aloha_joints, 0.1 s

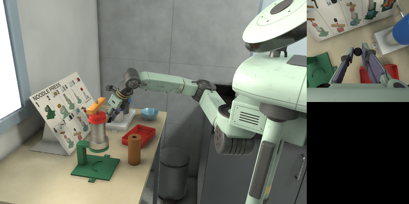R joints 54 96 -75 111 -103 84 53, 801 22 134, 51 4 -86, 7 -100 0, 23. Torso joints 617. Base. Camera 45 782 644, 52 -77 -37, -82 -57 4
[0.941, 1.677, -1.303, 1.929, -1.806, 1.460, 0.930, 0.19, 0.617, 0.000, 0.000, 0.000]

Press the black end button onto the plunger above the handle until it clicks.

[0.890, 1.752, -1.211, 1.874, -1.700, 1.509, 0.874, 0.10, 0.617, 0.000, 0.000, 0.000]
